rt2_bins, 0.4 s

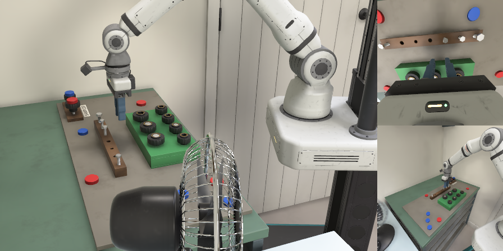R 633 118 109, 0 1 -100, 37 -93 0, 25. Camera 423 1285 658, 1 -89 -45, -100 -1 1

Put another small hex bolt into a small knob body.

0 160 128 117 128 128 128 197
